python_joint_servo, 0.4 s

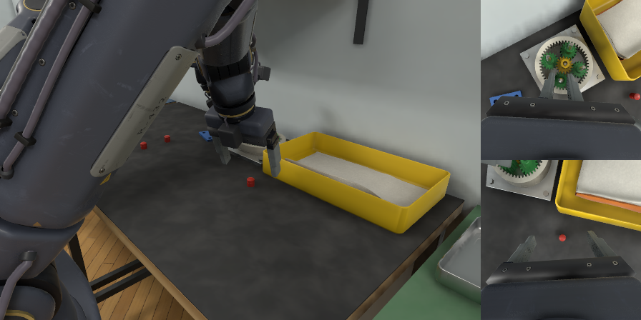R joints 13 28 40 108 -56 48 -138, 491 -106 870, 36 10 -93, 25 -97 0, 98. L joints 11 52 49 80 -62 50 -166, 620 24 867, 40 -31 -86, -60 -80 1, 22. Torso joints 388. Base. Camera 60 -515 1144, 64 65 -41, 71 -71 -1
right.servo_j([0.221, 0.495, 0.699, 1.885, -0.971, 0.837, -2.413])
right.gripper.move(0.098)
left.servo_j([0.193, 0.913, 0.849, 1.404, -1.080, 0.875, -2.898])
left.gripper.move(0.022)
torso.move(0.388)
base.move(0.000, 0.000, 0.000)

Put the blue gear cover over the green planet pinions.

left.servo_j([0.183, 0.886, 0.872, 1.372, -1.044, 0.926, -2.925])
